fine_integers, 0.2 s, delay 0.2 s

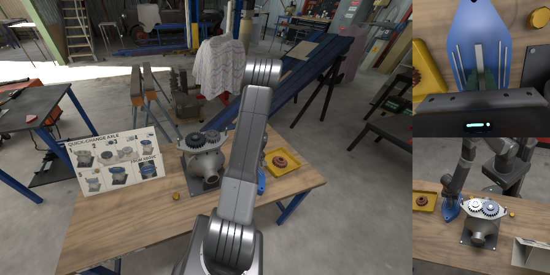R 515 -71 62, 0 0 -100, -55 84 0, 14. Camera -87 22 793, 72 20 -67, 27 -96 0
51464,-7135,6224,-9017,30074,70,1374

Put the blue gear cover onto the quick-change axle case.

51482,-7166,9416,-8634,30219,13,0
